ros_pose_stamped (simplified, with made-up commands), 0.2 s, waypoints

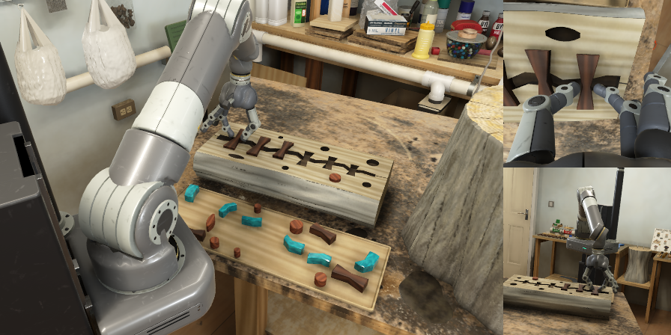R 524 489 139, -5 3 -100, -54 84 6, 23, tips 0 -25 176, 30 105 172, 0 22 178, -30 98 175. Base. Camera -34 -510 794, 43 70 -57, 85 -52 0
pose: {position: {x: 0.5244, y: 0.4892, z: 0.1390}, orientation: {x: 0.283, y: -0.959, z: -0.024, w: 0.021}}
gripper: {position: 0.0235}
thumb: {thumb_x: 0.0000, thumb_y: -0.0248, thumb_z: 0.1758}
index: {index_x: 0.0303, index_y: 0.1052, index_z: 0.1719}
middle: {middle_x: 0.0000, middle_y: 0.0220, middle_z: 0.1781}
ring: {ring_x: -0.0303, ring_y: 0.0983, ring_z: 0.1746}
base: {forward: 0.0000, left: 0.0000, turn_left: 0.000}

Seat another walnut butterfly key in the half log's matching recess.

pose: {position: {x: 0.5167, y: 0.4831, z: 0.1572}, orientation: {x: 0.264, y: -0.964, z: -0.025, w: 0.020}}
gripper: {position: 0.0285}
thumb: {thumb_x: 0.0000, thumb_y: -0.0276, thumb_z: 0.1758}
index: {index_x: 0.0303, index_y: 0.1217, index_z: 0.1601}
middle: {middle_x: 0.0000, middle_y: 0.0250, middle_z: 0.1781}
ring: {ring_x: -0.0303, ring_y: 0.1178, ring_z: 0.1628}
